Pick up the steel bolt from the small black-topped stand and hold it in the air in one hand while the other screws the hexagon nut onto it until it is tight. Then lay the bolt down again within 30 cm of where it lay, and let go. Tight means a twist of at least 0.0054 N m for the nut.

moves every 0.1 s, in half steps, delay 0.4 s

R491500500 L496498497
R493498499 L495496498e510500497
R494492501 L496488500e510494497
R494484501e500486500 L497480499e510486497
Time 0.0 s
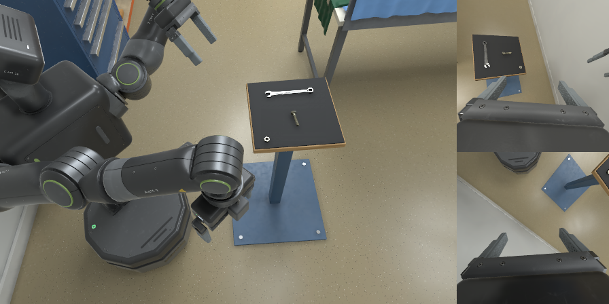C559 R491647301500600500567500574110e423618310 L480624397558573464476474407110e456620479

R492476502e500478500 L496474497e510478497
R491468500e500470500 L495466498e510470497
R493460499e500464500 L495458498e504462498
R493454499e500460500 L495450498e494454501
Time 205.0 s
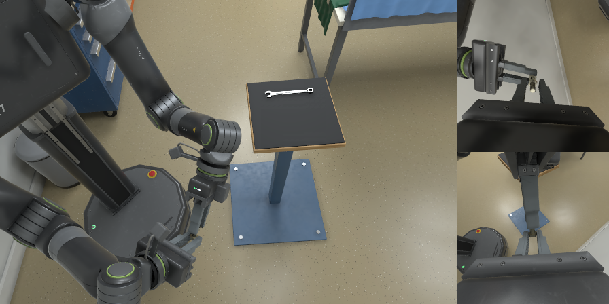C559 R471669296542571556586489450016e388652302 L472664299470570435519571567025e446661383

L498498501533422575500
L498498501535420574500
L496500502535420574500
L496498500534422573500
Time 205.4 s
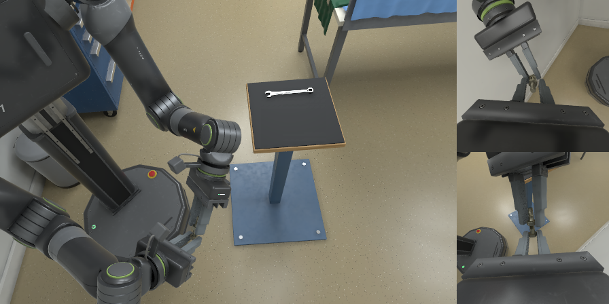C559 R471669296542571556586489450016e388652302 L472663299470570435440540570025e446661383

L498498501535422574500
L498498501535422574500
L498498501535422574500
L498498501534422573500
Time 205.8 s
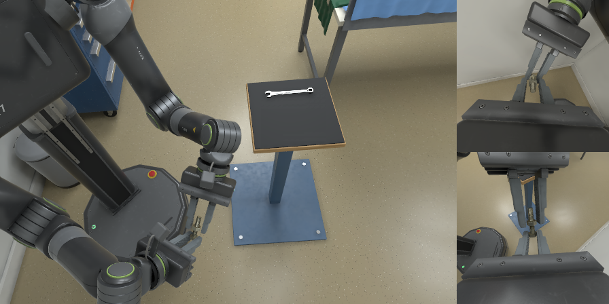C559 R471669296542571556586489450016e388652302 L472664299470569434405479522025e446661383

L498498501534420573500
L496498502535420574500
L496498502535422574500
L498500501535422574500
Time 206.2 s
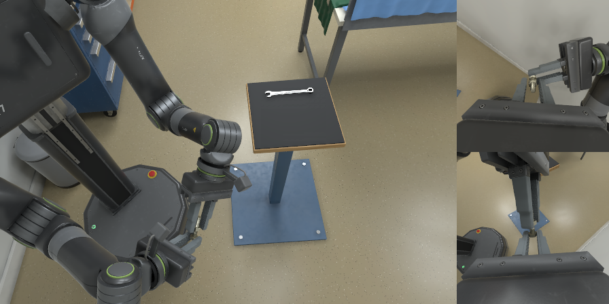C559 R471669296542571556586489450016e388652302 L472663299469569435437434459025e446661383

L497500499535422574500
L497498499535422574500
L498498501535422574500
L498498501535422574500
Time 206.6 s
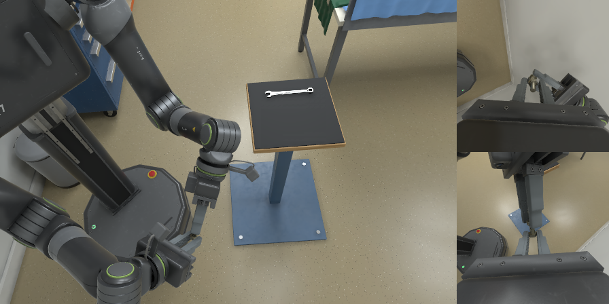C559 R471669296542571556586489450016e388652302 L472663299470569434515435425025e446661383

L498498501532428569475
L498498501520456542500
L498498501507484514500
L496498502501498502500
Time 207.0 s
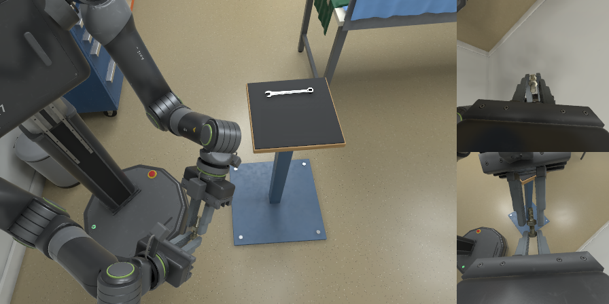C559 R471669296542571556586489450016e388652302 L472664299470569434582483445025e446661383

hold
hold
hold
hold
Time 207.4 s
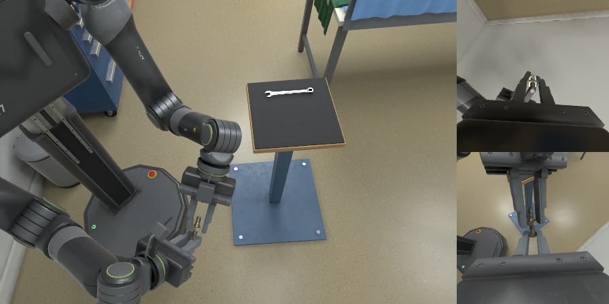C559 R471669296542571556586489450016e388652302 L472664299470569434595520477021e446661383

L498498501485534467500
L498498501471568436500
L498498501466576427500
L498498501465578426500
L496498502465578426500
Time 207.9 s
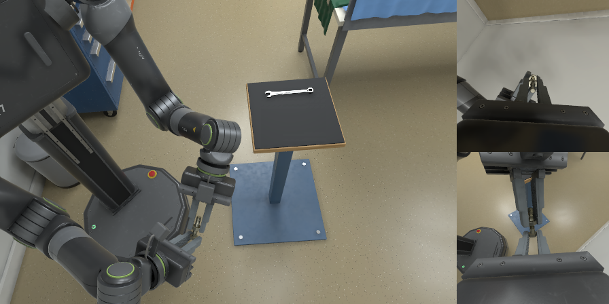C559 R471669296542571556586489450016e388652302 L472663299470569434595516473016e446661383

L498498501465578426500
L497498499465578426500
L497498499465578426500
L498498501465578426500
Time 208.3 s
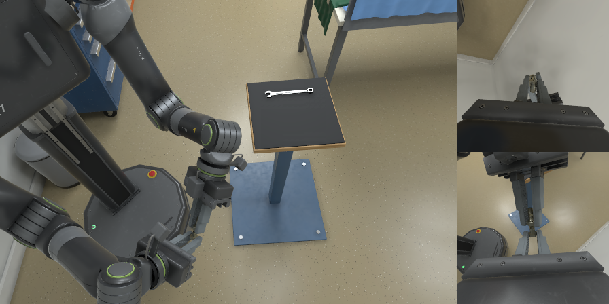C559 R471669296542571556586489450016e388652302 L472663299470569435556457429016e446661383

L498498501465578426500
L498498501465578426500
L496498502465578426500
L496498502465578426500
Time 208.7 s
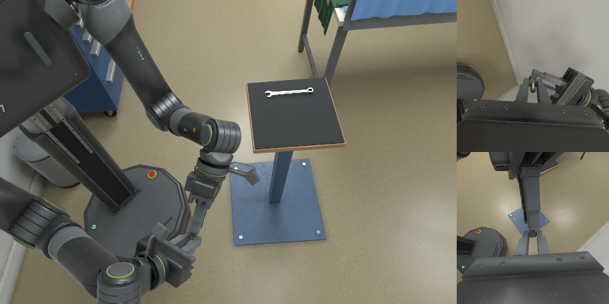C559 R471669296542571556586489450016e388652302 L472664299470569435477428435016e446661383

L497498499465580426500
L497498499465580426500
L498498501465578426500
L498498501465578426500
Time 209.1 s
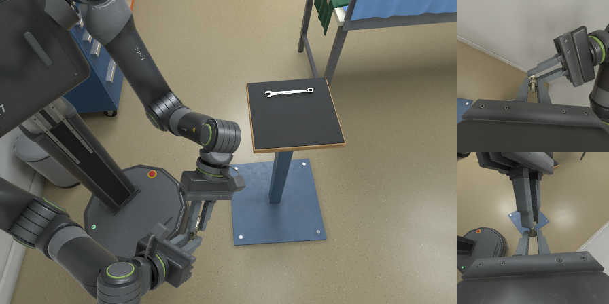C559 R471669296542571556586489450016e388652302 L472664299470569434414450486016e446661383

L496498502465578426500
L498498501465578426500
L498498501465578426500
L498498501465578426500
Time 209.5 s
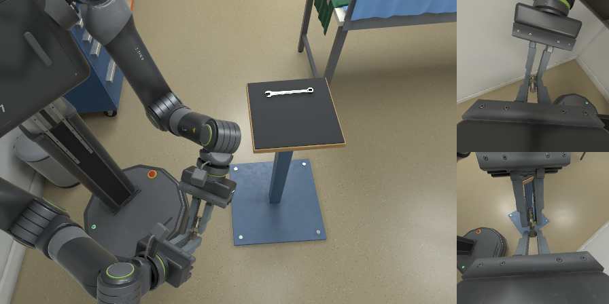C559 R471669296542571556586489450016e388652302 L472664299470569434413509549016e446661383

L498498501465580426500
L498498501467578425500
L498498501468572431510
L496498502479546457509
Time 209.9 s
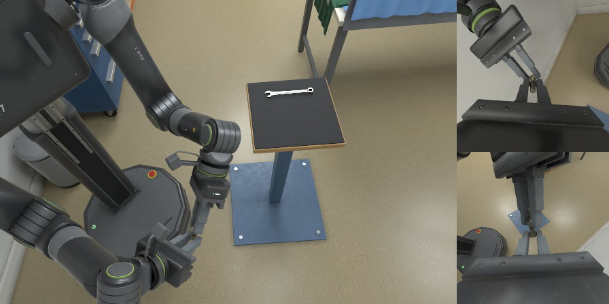C559 R471669296542571556586489450016e388652302 L472664299470569434474560575016e446661383

hold
hold
hold
hold
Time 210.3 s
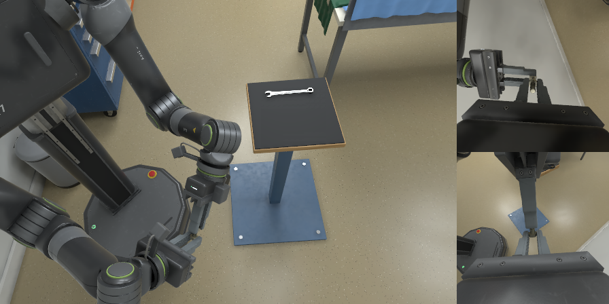C559 R471669296542571556586489450016e388652302 L472664299470569434547571553016e446661383

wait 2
L497498499514466531500
L497498499529434564500
L498500501535424574500
L498500501535422574500
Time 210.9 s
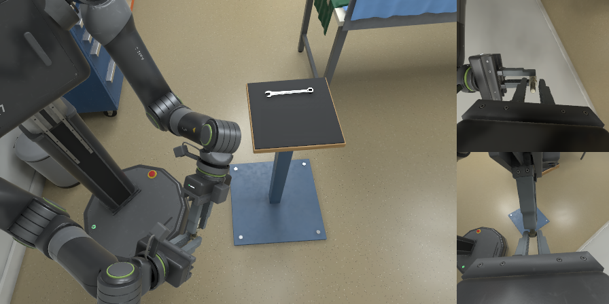C559 R471669296542571556586489450016e388652302 L472664299470569434550570551025e446661383

L498498501534422573500
L496498502535422574500
L496498502535422574500
L498498501535420574500
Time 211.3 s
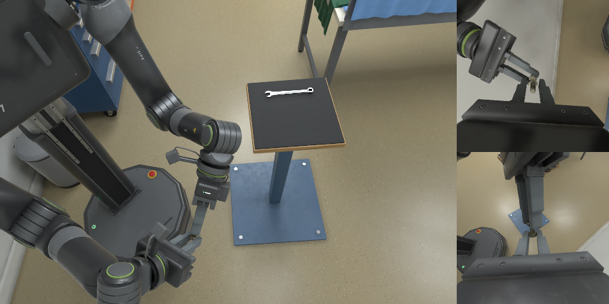C559 R471669296542571556586489450016e388652302 L472664299469569435487565575025e446661383

L498498501535420574500
L498498501535422574500
L498498501534422573500
L498498501534422573500
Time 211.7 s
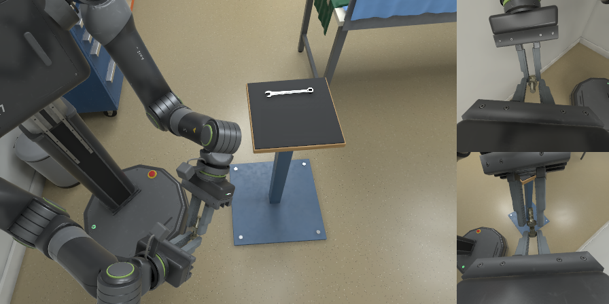C559 R471669296542571556586489450016e388652302 L472664299470569434420518557025e446661383

L496498500535422574500
L496498502535422574500
L498498501535422574500
L498500501534422573500
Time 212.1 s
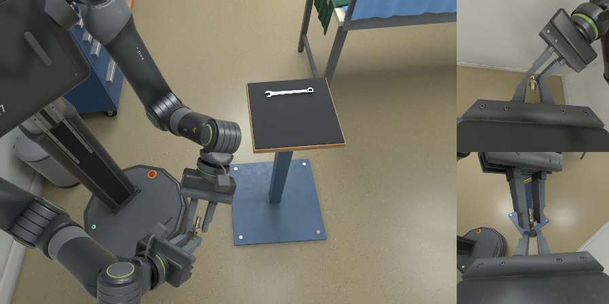C559 R471669296542571556586489450016e388652302 L472664299470569434409458498025e446661383

L498500501534422573500
L498498501535422574500
L498498501535422574500
L497498499535422574500
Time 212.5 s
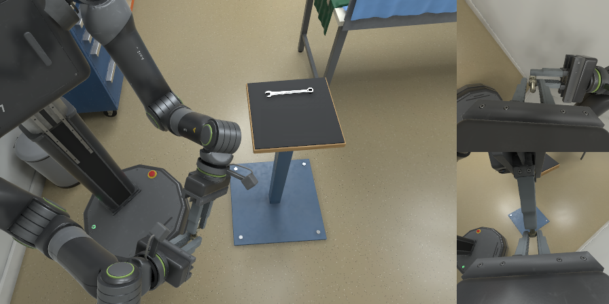C559 R471669296542571556586489450016e388652302 L472664299470569434464428441025e446661383

L496498500535422574500
L496498502535422574500
L498498501535422574500
L498498501532428569475
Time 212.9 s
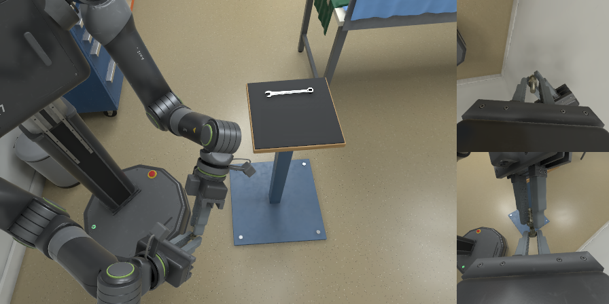C559 R471669296542571556586489450016e388652302 L472664299470569434544449426025e446661383

L498498501520456542500
L498498501507484514500
hold
hold
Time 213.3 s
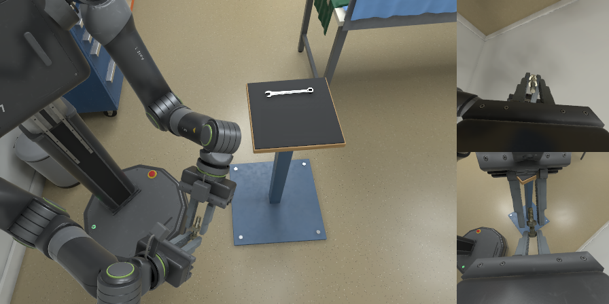C559 R471669296542571556586489450016e388652302 L472664299470569434593506463025e446661383

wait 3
L498500501485534467500
L498500501471568436500
L496498502466578427500
L496498502465578426500
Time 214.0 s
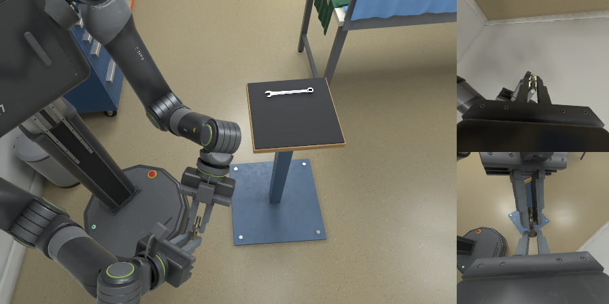C559 R471669296542571556586489450016e388652302 L472664299470569434595520477016e446661383

L497498499465578426500
L497498499465578426500
L498498501465578426500
L498498501465578426500
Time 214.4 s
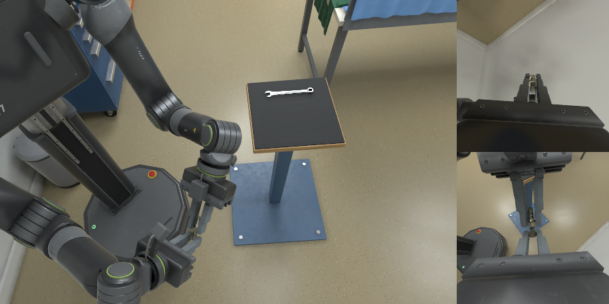C559 R471669296542571556586489450016e388652302 L472664299470569435578478441016e446661383

L498498501465578426500
L496498502465580426500
L496500502465580426500
L497500499465578426500
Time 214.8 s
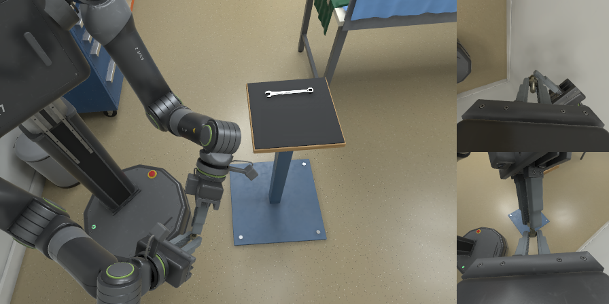C559 R471669296542571556586489450016e388652302 L472664299470569435508433426016e446661383

L497498499465578426500
L498498501465578426500
L498498501465578426500
L498498501465578426500
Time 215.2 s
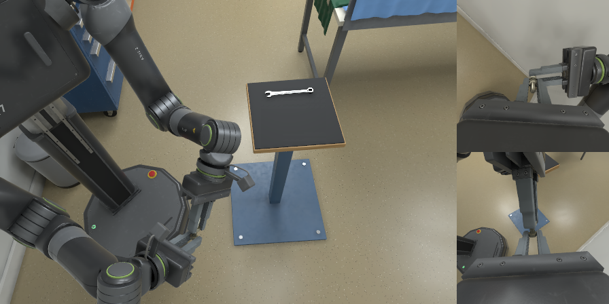C559 R471669296542571556586489450016e388652302 L472664299470569435432436464016e446661383

L498498501465580426500
L498498501465580426500
L498498501465578426500
L496498500465578426500
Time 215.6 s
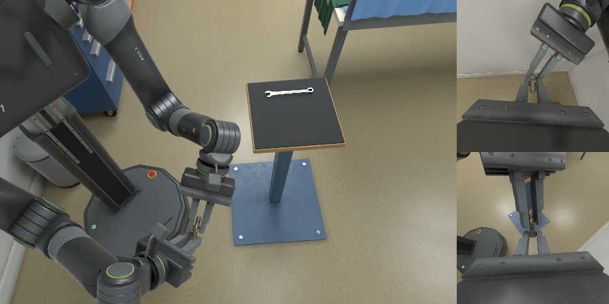C559 R471669296542571556586489450016e388652302 L472664299470569434405485527016e446661383

L496498500465578426500
L498498501465578426500
L498500501465578426500
L498500501468574431510
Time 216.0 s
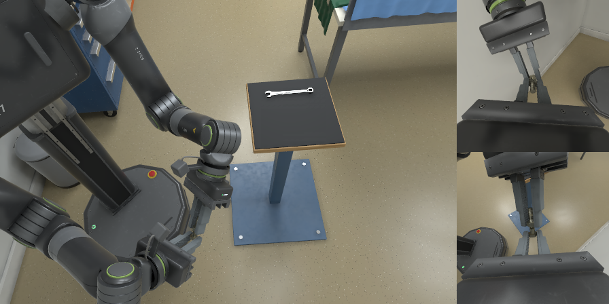C559 R471669296542571556586489450016e388652302 L472664299470569434446544571016e446661383

L498498501482544457509
L498498501494514485500
hold
L496498502500500500500
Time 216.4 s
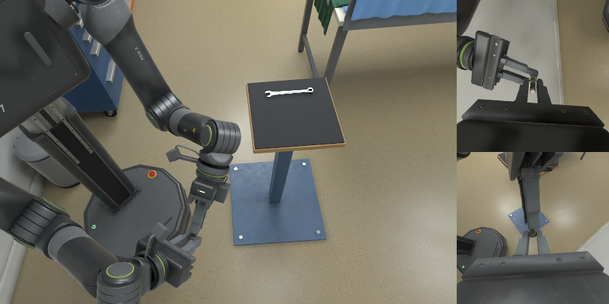C559 R471669296542571556586489450016e388652302 L472664299470569434525572564016e446661383

hold
hold
hold
L497500499514466531500
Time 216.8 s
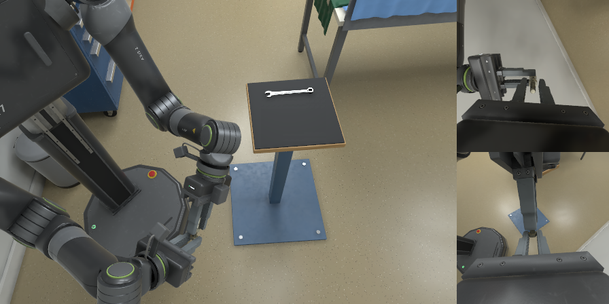C559 R471669296542571556586489450016e388652302 L472664299470569434551570551025e446661383

L497498499529434564500
L498498501534424573500
L498498501535422574500
L496498502535420574500
L498498501535422574500
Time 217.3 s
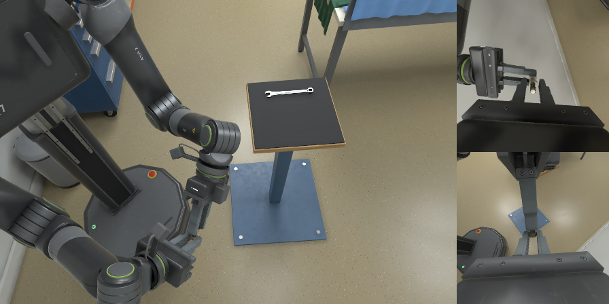C559 R471669296542571556586489450016e388652302 L472664299470569434528572563025e446661383

L498498501534422573500
L498498501534422573500
L496500502535422574500
L498500501535420574500
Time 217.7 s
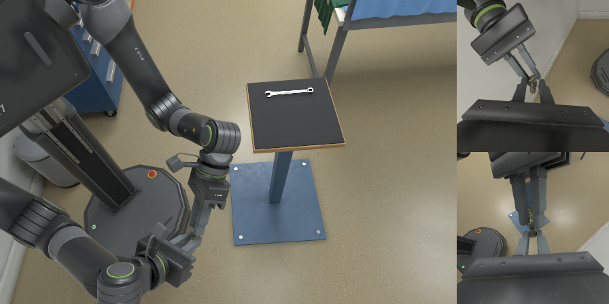C559 R471669296542571556586489450016e388652302 L472664299470569435449546572025e446661383

L498498501535420574500
L496498500535422574500
L498498501534422573500
L498498501534422573500
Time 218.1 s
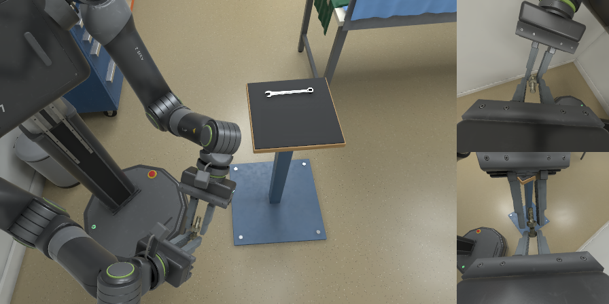C559 R471669296542571556586489450016e388652302 L472664299470569435406487530025e446661383

L498498501535422574500
L498498501535422574500
L498498501535422574500
L496498502535420574500
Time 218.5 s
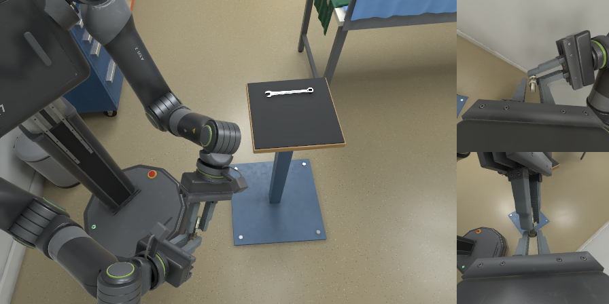C559 R471669296542571556586489450016e388652302 L472664299470569434430438466025e446661383

L496498502534422573500
L497498499535422574500
L497500499535422574500
L498500501535422574500
